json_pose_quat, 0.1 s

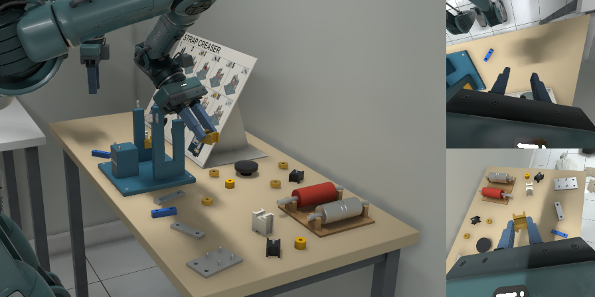R 429 -181 159, 30 -64 -71, -91 -42 -1, 25. L 332 286 157, -1 0 -100, 41 91 -1, 44. Base. Camera -115 -1256 576, 45 82 -35, 88 -48 1
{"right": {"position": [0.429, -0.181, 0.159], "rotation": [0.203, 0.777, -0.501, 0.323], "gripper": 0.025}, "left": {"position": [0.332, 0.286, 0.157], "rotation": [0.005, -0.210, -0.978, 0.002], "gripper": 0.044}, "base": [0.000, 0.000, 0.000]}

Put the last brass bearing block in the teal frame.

{"right": {"position": [0.420, -0.151, 0.176], "rotation": [0.156, 0.839, -0.388, 0.348], "gripper": 0.017}}
